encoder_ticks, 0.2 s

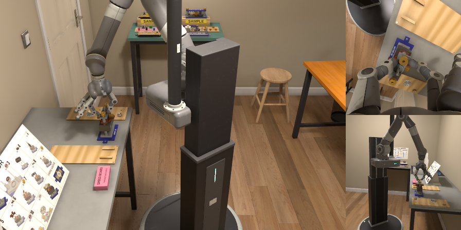R joints -28 28 20 128 -29 32 -20, 352 297 980, 0 0 -100, 25 97 0, 30, tips 0 -28 176, 30 124 157, 0 26 178, -30 124 157. Torso joints 879. Base. Camera -1010 834 1863, 69 -49 -54, -58 -82 -1
1735,2366,2275,3499,1724,2409,1817,30,0,-28,176,30,124,157,0,26,178,-30,124,157,879,0,0,2048

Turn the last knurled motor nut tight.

1741,2368,2290,3500,1707,2410,1772,31,0,-28,176,30,125,157,0,26,178,-30,124,157,879,0,0,2048
